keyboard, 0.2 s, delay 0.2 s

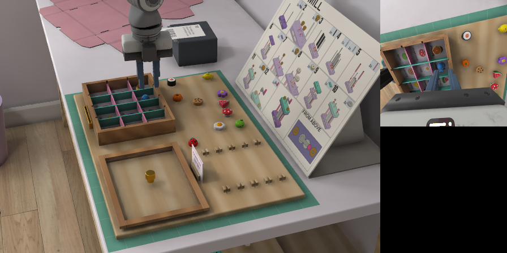R -105 722 1267, 0 100 0, 98 1 20, 24. Base. Camera 795, -1 56 83, 100 1 0

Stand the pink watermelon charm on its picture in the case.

> d34 s2 e21 z11
